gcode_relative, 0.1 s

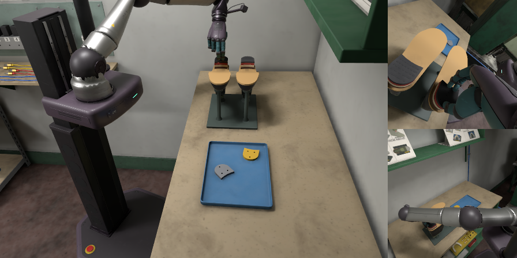R 340 477 1046, 0 0 -100, 29 -96 0, 30, tips 15 24 125, 24 70 125, 6 69 125, -10 40 66, -22 39 60. Base. Camera 813 -661 1576, -39 70 -60, 89 45 -6

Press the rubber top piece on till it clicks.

G91 G1 X-0.1 Y-0.2 Z-2.7 A0.0 B0.0 C0.0 S30.8
